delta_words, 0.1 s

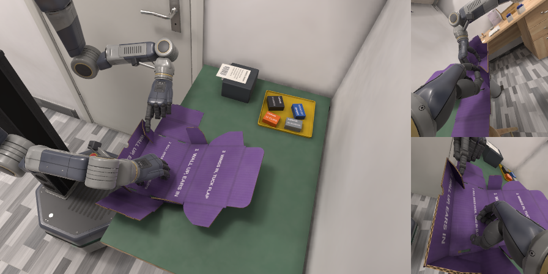R -154 768 405, -3 100 5, 73 -1 68, 40, tips 16 17 124, 21 73 125, 4 73 124, -12 76 122, -27 78 109. L -150 744 606, -3 94 -34, 11 34 93, 0, tips 33 -78 95, 28 -109 121, 5 -40 64, -10 -38 59, -22 -37 55. Base. Camera 1605, 2 81 59, 100 -2 0

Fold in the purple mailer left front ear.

R left 2 down 16 tipaway 1 close 15t499506500i500500500m500501501r500500500l500500500 L left 1 up 1 near 4 tipaway 4 cw 2t500500501i501498499m500500501r500501500l501500500 B500500500
